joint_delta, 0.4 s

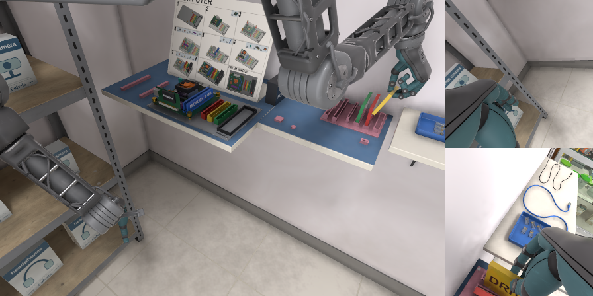R joints 7 17 40 89 -10 -94 78, 385 -645 1001, 26 19 -95, -43 -85 -29, 3, tips 15 38 123, 22 58 125, 3 56 125, -10 43 56. L joints -9 7 -83 44 -48 -63 145, 75 112 632, -1 0 -100, -88 -48 1, 96, tips 15 12 123, 21 -106 124, 4 -106 125, -13 -107 122. Torso joints 577. Camera -371 -267 1364, 76 11 -64, 15 -99 0

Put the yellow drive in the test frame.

R472509484611537432428497t505534482i497479491m502482489r500500500 L499503500504500499499500
